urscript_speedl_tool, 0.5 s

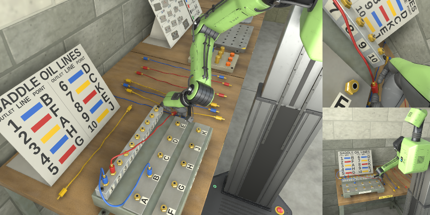R 70 664 738, 16 92 36, -87 -4 49, 14, tips 17 26 107, 17 68 108, 6 44 74, -10 40 66. Base. Camera 706, 2 65 76, 100 -3 0

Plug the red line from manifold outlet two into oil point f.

speedl(in_tool([0.006, 0.000, 0.003, 0.01, 0.00, 0.00]), a=5)
rq_move(235)
set_thumb([0.002, 0.009, 0.001])
set_index([0.003, -0.010, 0.000])
set_middle([0.000, 0.000, 0.000])
set_ring([0.000, 0.000, 0.000])
set_base([0.000, 0.000, 0.000])
